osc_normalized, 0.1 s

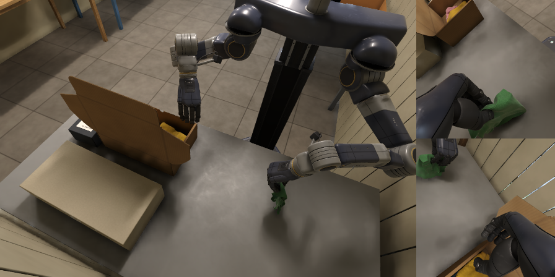R 349 -275 1012, 0 0 -100, 87 50 0, 40, tips 15 20 124, 21 74 126, 4 74 125, -13 75 122, -28 77 109. L 425 93 907, 0 28 -96, 0 96 28, 0, tips 15 -36 125, 22 -50 126, 2 -50 126, -12 -47 122, -28 -48 109. Base. Camera 858 -24 1642, -55 -21 -81, -40 92 4

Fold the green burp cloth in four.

[0.000, 0.000, 0.000, 0.000, 0.000, 0.000, 0.17, 0.000, 0.000, 0.000, 0.000, 0.000, 0.000, 0.000, 0.000, 0.000, 0.000, 0.000, 0.000, 0.000, 0.000, 0.000, -0.001, -0.034, -0.037, 0.032, 0.003, 0.000, 1.00, 0.000, 0.000, 0.000, 0.000, 0.000, 0.000, 0.000, 0.000, 0.000, 0.000, 0.000, 0.000, 0.000, 0.000, 0.000, 0.000, 0.000, 0.000]
